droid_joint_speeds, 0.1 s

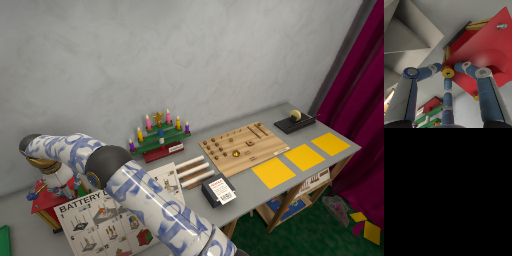R joints -29 59 14 51 -12 71 26, 574 351 203, 0 0 -100, 97 24 0, 29, tips 0 -23 147, 20 12 146, -19 11 146. Torso joints 581. Base. Camera 16 113 857, 68 -34 -65, -45 -89 0

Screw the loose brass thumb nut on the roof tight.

[0.16, 0.05, 0.38, -0.03, -0.32, 0.07, -2.04, 0.79, 0.000, 0.000, 0.000, 0.000, 0.000, 0.000, 0.000, 0.000, 0.000, 0.000, 0.000, 0.000, 0.00]
